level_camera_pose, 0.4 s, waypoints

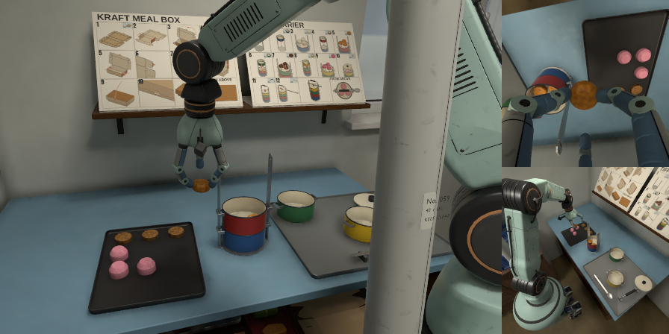R -101 299 685, -4 99 14, -93 -9 36, 62, tips 0 -28 147, 21 12 146, -57 33 147. Base. Camera 545, 1 37 93, 100 -3 0
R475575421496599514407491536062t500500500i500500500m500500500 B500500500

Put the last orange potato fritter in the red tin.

R488558436494599512403491522048t500503499i496496498
